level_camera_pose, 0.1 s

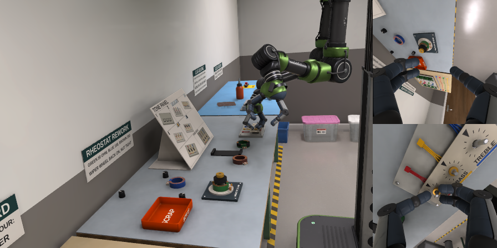R 308 540 1678, 0 100 0, 92 0 40, 13, tips 0 -15 129, 12 14 130, -12 15 130. L 238 343 1148, -42 87 -27, 82 23 -52, 56, tips 0 37 134, 12 -36 136, -12 -36 136. Base. Camera 572, -2 28 96, 100 9 0
R577635669500600500592500540013t500500500i500500500m500500500 L559586537458587473582523448056t500500500i500500500m500500500 B500500500

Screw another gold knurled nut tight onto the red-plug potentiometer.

R577635669500600500576500565012m500501500 L559586537458587473582523448055t500499500
